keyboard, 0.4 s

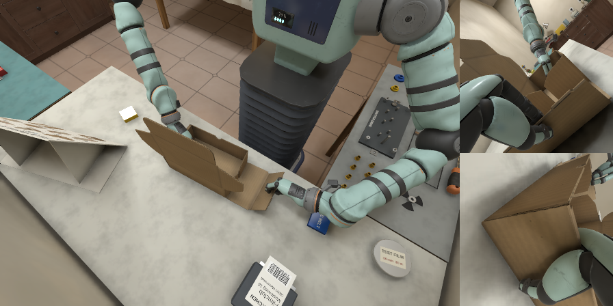R -185 667 391, -26 91 -33, 83 3 -56, 6, tips 13 29 104, 17 47 104, 3 49 104. L 114 618 224, -44 87 21, 79 49 -38, 0, tips 12 -30 104, 15 -40 105, 4 -41 105. Base. Camera 684, -2 87 49, 100 2 0

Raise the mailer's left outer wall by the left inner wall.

R> x6 L> a23 r23 w14 k7 l14 thumb -1 -1 -1 middle 0 0 -1
